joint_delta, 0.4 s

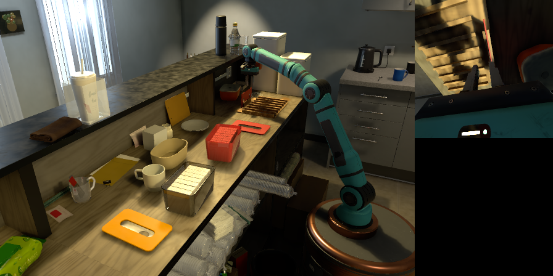R joints 26 29 50 0 100 64, 838 -380 152, 0 0 -100, 100 0 0, 24. Base. Camera 90 1648 774, 42 -80 -43, -89 -46 -2

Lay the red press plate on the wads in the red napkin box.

R498515512500473502500 B500500500
